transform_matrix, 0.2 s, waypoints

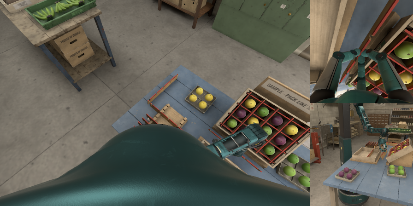R 244 -416 80, 20 -28 -94, 65 -67 35, 0, tips 0 -11 152, 6 3 151, -6 3 151. Base. Camera 95 -1 868, 47 -1 -88, -1 -100 0
matrix: 0.730 0.652 0.204 0.244 0.682 -0.674 -0.285 -0.416 -0.049 0.347 -0.937 0.080; gripper: 0.000; thumb: 0.000 -0.011 0.152; index: 0.006 0.003 0.151; middle: -0.006 0.003 0.151
base: 0.000 0.000 0.000

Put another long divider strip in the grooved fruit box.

matrix: 0.808 0.541 0.234 0.216 0.583 -0.678 -0.447 -0.411 -0.083 0.498 -0.863 0.104; gripper: 0.020; thumb: 0.000 0.011 0.138; index: -0.018 -0.011 0.132; middle: 0.018 -0.011 0.132
